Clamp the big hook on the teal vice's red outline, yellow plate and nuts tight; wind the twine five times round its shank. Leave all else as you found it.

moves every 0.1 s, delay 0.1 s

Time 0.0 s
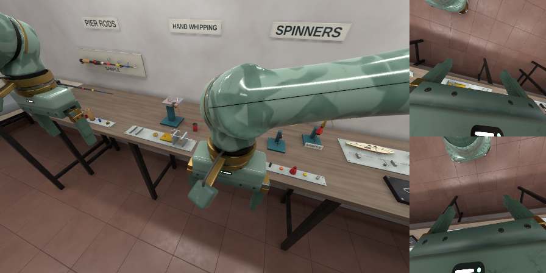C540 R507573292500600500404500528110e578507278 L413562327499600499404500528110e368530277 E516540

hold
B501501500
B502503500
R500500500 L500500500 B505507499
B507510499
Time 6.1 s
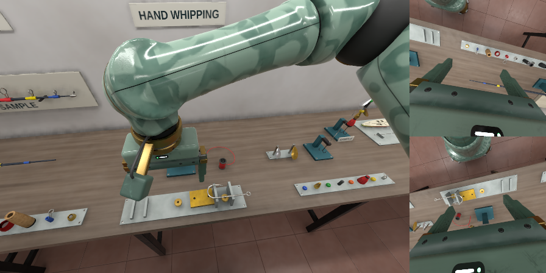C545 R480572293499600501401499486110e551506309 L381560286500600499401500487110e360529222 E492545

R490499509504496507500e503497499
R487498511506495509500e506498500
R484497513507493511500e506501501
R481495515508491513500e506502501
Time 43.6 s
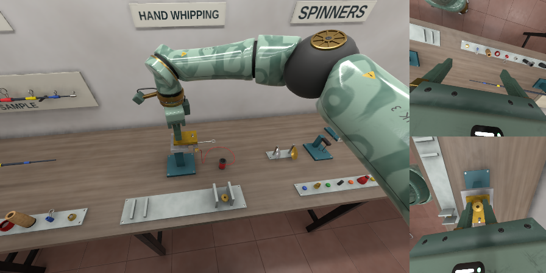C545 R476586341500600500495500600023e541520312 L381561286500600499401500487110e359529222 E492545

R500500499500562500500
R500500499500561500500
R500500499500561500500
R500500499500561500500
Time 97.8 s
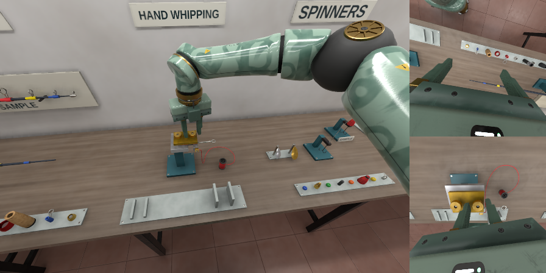C545 R488585343500600499594501533034e552517312 L381560286500600499401500487110e360529222 E492545

R500499499501500500466
hold
R501499499500500500500
hold
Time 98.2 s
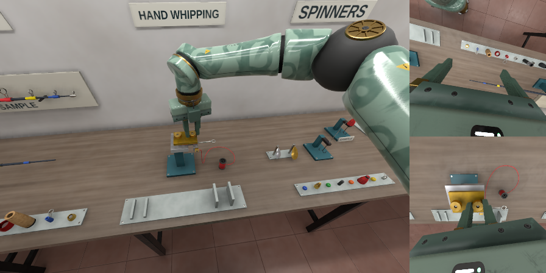C545 R488585343500600500594500533023e552517312 L381560286500600499401500487110e360529222 E492545

R500499500500511500500
R500499500500530500500
R500499500500544500500
R500499500500549500500
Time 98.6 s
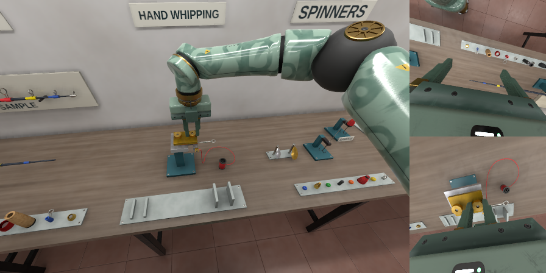C545 R488585343500600500600500497022e552517312 L381560286500600499401500487110e359529222 E492545

R500499500500550500500
R500499500500550500500
R500499500500550500500
R500499500500550500500
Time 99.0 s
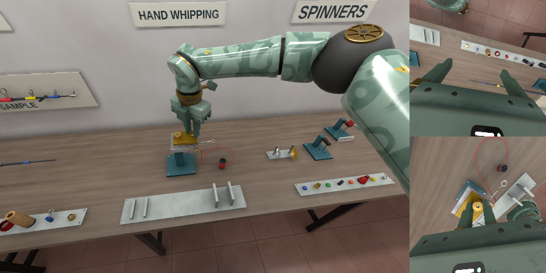C545 R488585343500600500578500437022e553518313 L381560286500600499401500487110e359529222 E492545

R500499500500550500500
R499499500500550500500
R500500500500498500500
hold
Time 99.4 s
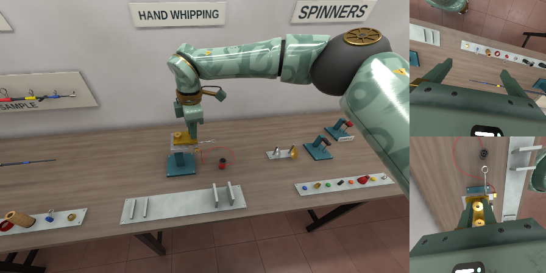C545 R488585343500600500524500403022e553519313 L381560286500600499401500487110e359529222 E492545

hold
hold
hold
R500500500500511500500
R500500500500523500500
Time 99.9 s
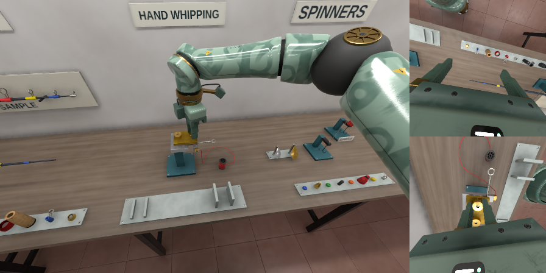C545 R488585343500600500544500410022e553519313 L381560286500600499401500487110e360529222 E492545

R500500500500529500500
R500500500500527500500
R500500500500518500500
hold
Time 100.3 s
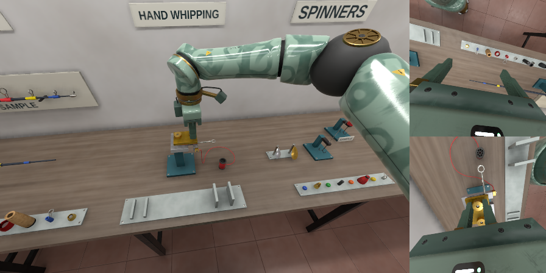C545 R488585343500600500511500401022e553520313 L381560286500600499401500487110e360529222 E492545

hold
hold
R501500500500502500513
hold
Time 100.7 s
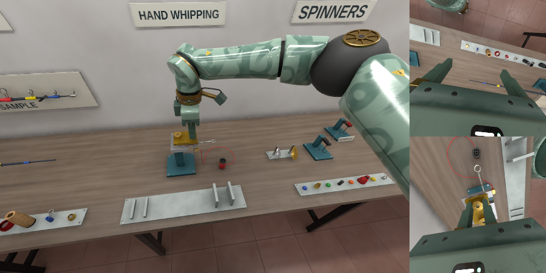C545 R488585343500600500506500400022e553520313 L381560286500600499401500487110e360529222 E492545

hold
hold
R500492499
R500480499
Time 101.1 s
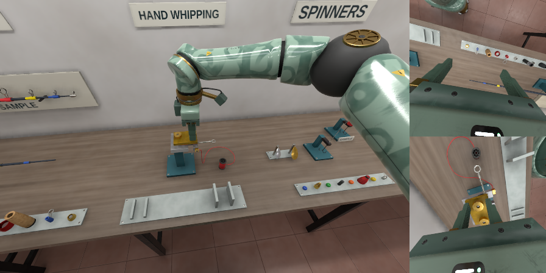C545 R488585343500600500504500400035e553520313 L381560286500600499401500487110e360529222 E492545

R512479496501505503505
R535490489502515509500
R553500485503522514504
R560504483504525515500
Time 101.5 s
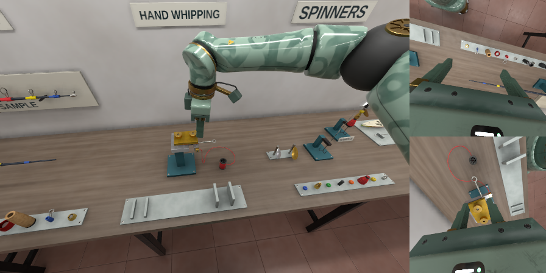C545 R497579340492600503490502401044e565517312 L381561286500600499401500487110e360529222 E492545

R554506483503523514506
R541507486502520512500
R534509490502517510500
R528513493501515509500e538533478
